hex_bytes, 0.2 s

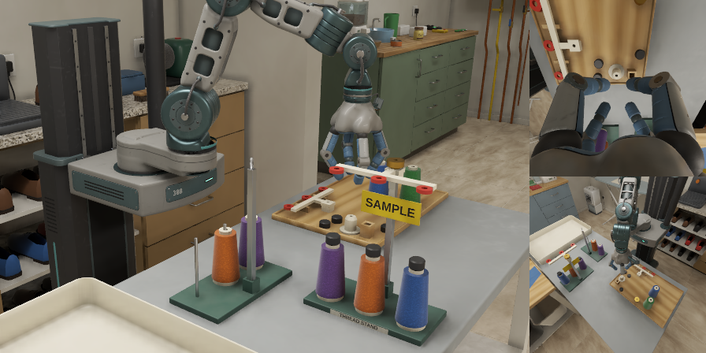R 200 439 1301, 2 100 0, 14 0 -99, 44, tips 0 -31 157, 33 0 157, 0 33 157, -32 0 157. Base. Camera 1398, 0 33 94, 100 -1 0

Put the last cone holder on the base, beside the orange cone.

8117E18A07F17CD7FEB778007BD8178498008248008498247A1800825800800800
